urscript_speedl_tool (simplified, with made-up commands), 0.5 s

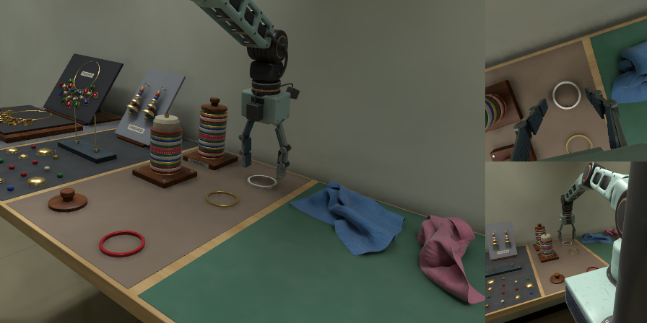R 80 308 844, 9 99 11, 79 0 -62, 89. Base. Camera 355, 3 34 94, 100 -9 0

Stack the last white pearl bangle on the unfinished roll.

speedl(in_tool([-0.004, 0.000, 0.026, 0.00, 0.00, 0.00]), a=5)
rq_move(90)
set_base([0.000, 0.000, 0.000])
